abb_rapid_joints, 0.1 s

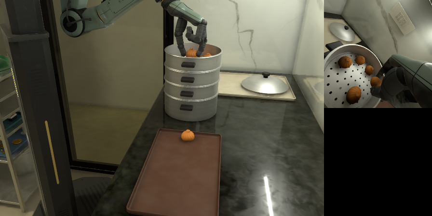R joints 50 -7 130 -4 -83 -14, 348 -332 1064, -13 -18 -98, 76 -65 2, 17, tips 21 31 149, 20 81 150, 8 53 78, -13 51 69. Torso joints 830. Base. Camera -247 -1131 1336, 46 77 -44, 86 -52 0
MoveAbsJ [49.5,-7.0,130.0,-4.5,-83.1,-14.2], vmax, fine, tool0;
g_MoveTo 16.7;
Set_thumb [20.8,31.4,148.9];
Set_index [20.2,81.1,150.3];
Set_middle [8.1,53.4,78.1];
Set_ring [-13.3,51.3,69.3];
Set_torso [830.0];
Set_base [0.0,0.0,0.0];

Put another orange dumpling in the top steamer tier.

MoveAbsJ [49.5,-8.8,126.6,-4.6,-77.8,-13.8], vmax, fine, tool0;
g_MoveTo 2.0;
Set_thumb [21.5,37.7,147.8];
Set_index [21.0,74.5,149.0];
Set_ring [-13.3,51.4,69.3];
Set_base [0.0,0.1,0.0];
